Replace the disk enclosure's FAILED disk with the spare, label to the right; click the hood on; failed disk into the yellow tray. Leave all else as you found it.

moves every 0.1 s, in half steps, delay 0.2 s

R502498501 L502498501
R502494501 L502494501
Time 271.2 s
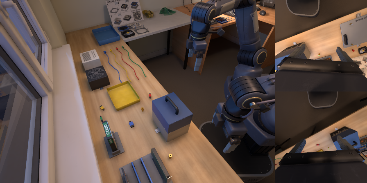C545 R560615408500600500499500400110e621558456 L566637320500600500499500400110e641556313

R502484501e500486500 L502484501e498486499
R502470501e500470500 L501470502e498470499
R502458501e500460500 L502458501e500458500
R504448501e500458500 L502448501e502458501
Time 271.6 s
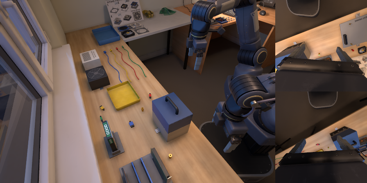C545 R560611408500600500499500400110e621555456 L566633320500600500499500400110e641553313

R502450501e500460500 L502448501e502458501
R502454501e498458499 L501452502e500458500
R502460501e498460499 L502460501e498460499
R502458501e500458500 L502460501e498458499
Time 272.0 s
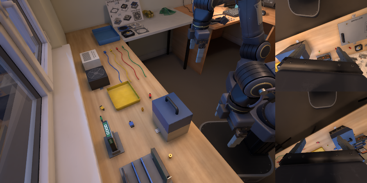C545 R560601408500600500499500400110e621546456 L566623320500600500498500400110e642544313

R502456501e500456500 L502456501e500456500
R503456503e500456500 L501456502e499456502
R503458503e500458500 L501458502e498458501
R502458501e500458500 L502458501e498458499
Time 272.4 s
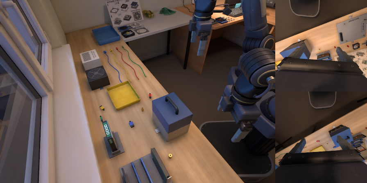C545 R560591408500600500499500400110e621537456 L566613320500600500498500400110e642534313

R502460501e498458499 L502458499e498458499
R502468501e498458501 L504466501e496458499
R502480501e498472501 L503482503e496472499
R502492501
